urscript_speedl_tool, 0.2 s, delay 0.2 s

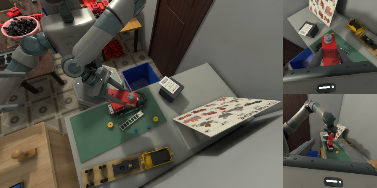R -433 461 227, 98 13 17, 17 3 -98, 128. L -48 571 260, 65 75 -11, -16 0 -99, 57. Base. Camera 1556, 7 90 44, 100 -8 0

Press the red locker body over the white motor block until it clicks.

speedl(in_tool([0.000, 0.000, 0.000, 0.00, 0.00, 0.00]), a=5) # right
rq_move(0) # right
speedl(in_tool([0.042, -0.057, 0.075, 0.47, 0.00, -0.54]), a=5) # left
rq_move(161) # left
set_base([0.000, 0.000, 0.00])
